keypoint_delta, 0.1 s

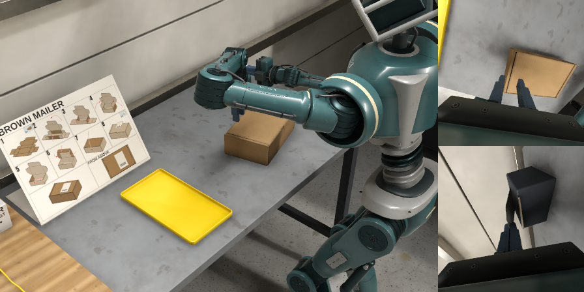R 80 1015 1906, -82 12 56, 7 99 -10, 0. L 50 943 1473, 6 99 12, 45 -14 88, 26. Base. Camera 1120, -1 59 81, 100 1 0

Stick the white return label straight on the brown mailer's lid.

R514472475500506498499497499 L500500500 B500500500
